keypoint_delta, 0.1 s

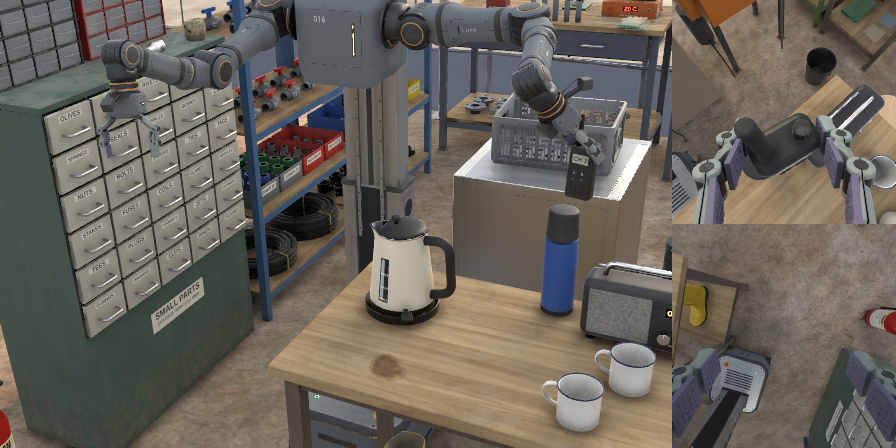R -495 667 1785, 1 98 -21, -97 5 22, 106. L 513 666 1700, 61 76 21, 36 -3 -93, 57. Camera 1941, -2 43 90, 100 4 0

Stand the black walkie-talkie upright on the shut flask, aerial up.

R499500500501500500501501500 L484509512504491545490488519
